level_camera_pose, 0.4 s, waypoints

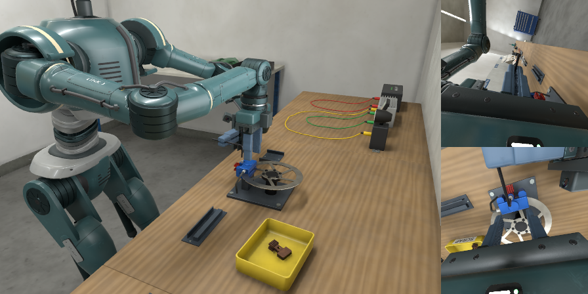R 83 360 809, 0 100 -1, 50 0 86, 44. L 7 348 856, -59 -1 -81, -1 100 0, 3. Base. Camera 476, 0 39 92, 100 0 0
R521590452500600499550500586044 L502587464441499419499600500003 B500500500

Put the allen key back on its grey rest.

R521589452 L509588473428528436532595506000
